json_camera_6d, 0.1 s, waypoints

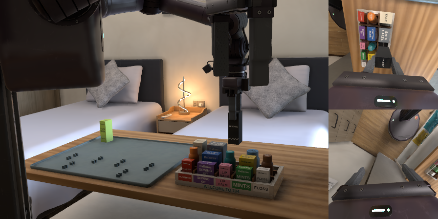R 93 -49 471, 4 98 19, -20 -18 96, 110. L 221 16 1159, 4 98 18, 45 -18 88, 43. Base. Camera 448, -4 -98 -19
{"right": {"position": [0.093, -0.049, 0.471], "rotation": [-0.979, 0.073, -0.192, -0.202, -0.179, 0.963], "gripper": 0.110}, "left": {"position": [0.221, 0.016, 1.159], "rotation": [-0.894, -0.047, 0.445, 0.446, -0.181, 0.876], "gripper": 0.043}, "base": [0.000, 0.000, 0.000]}

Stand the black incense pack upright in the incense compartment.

{"right": {"position": [0.093, -0.048, 0.469], "rotation": [-0.979, 0.074, -0.192, -0.202, -0.178, 0.963], "gripper": 0.110}, "left": {"position": [0.222, 0.045, 1.165], "rotation": [-0.894, -0.047, 0.445, 0.446, -0.182, 0.876], "gripper": 0.041}, "base": [0.000, -0.001, 0.000]}
